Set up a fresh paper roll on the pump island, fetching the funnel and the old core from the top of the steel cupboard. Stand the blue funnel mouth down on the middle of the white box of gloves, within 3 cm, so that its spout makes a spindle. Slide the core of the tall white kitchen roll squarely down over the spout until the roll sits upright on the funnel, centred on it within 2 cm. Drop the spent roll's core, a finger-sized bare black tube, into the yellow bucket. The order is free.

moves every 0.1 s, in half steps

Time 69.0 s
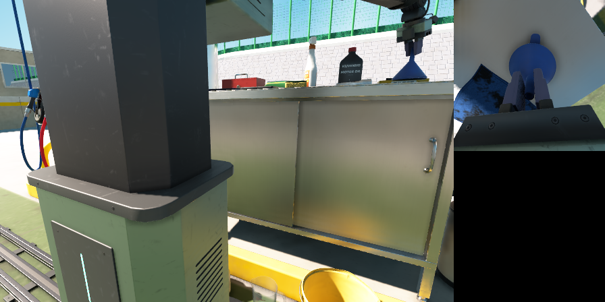C513 R692456493528595513544500410017e656410476

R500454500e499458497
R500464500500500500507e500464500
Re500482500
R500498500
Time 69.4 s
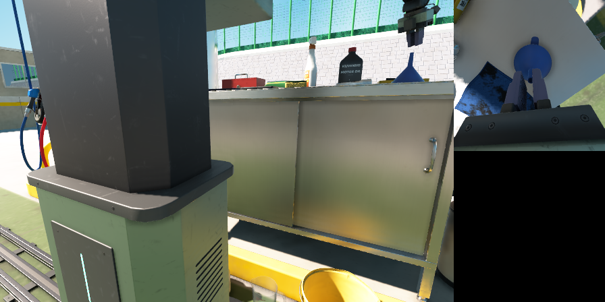C513 R692449493528595514544500410013e656402476

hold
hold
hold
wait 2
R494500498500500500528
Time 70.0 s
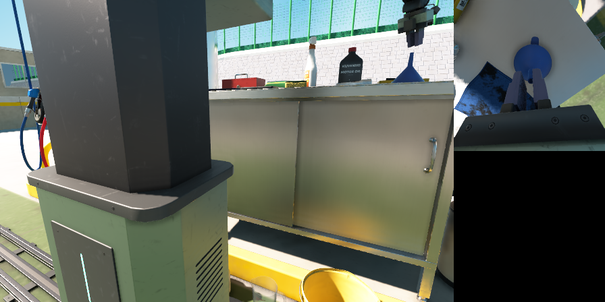C513 R692449493528595514544500410014e656403476

R490500498
R492500499
hold
hold
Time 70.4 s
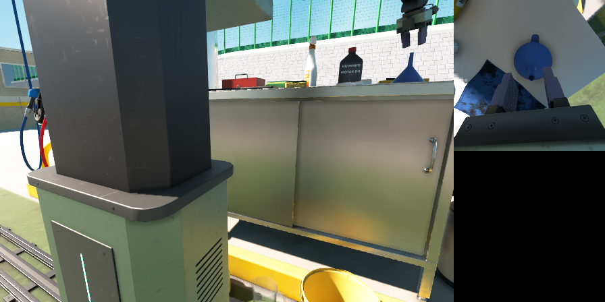C513 R690449493528595514544500410042e654403476

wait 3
R500504500
R500518500e500518500
R500534500e500534500
R500546500e502542501
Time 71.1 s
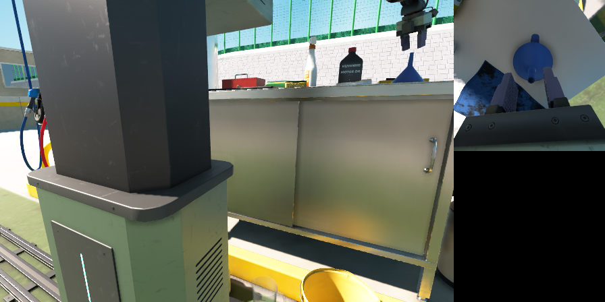C513 R690453493528595514544500410042e654407476

R500550500e504544501
R500546500e502544501
R500534500e500534500
R500516500e500516500
